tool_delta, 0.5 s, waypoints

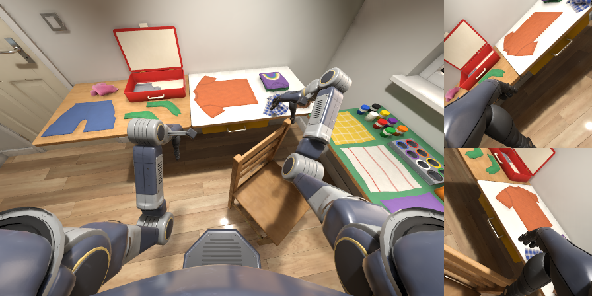R 281 471 528, 2 100 2, -61 0 79, 96, tips 15 -12 123, 21 106 124, 4 106 125, -13 107 122, -28 104 102. L -172 485 360, 0 100 0, 0 0 -100, 96, tips 15 12 123, 21 -106 124, 4 -106 125, -13 -107 122, -28 -104 102. Base. Head 0 54. Camera 1430, 0 82 58, 100 0 0

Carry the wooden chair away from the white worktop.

R496491513501503499500r500500500 L500500500 E501500
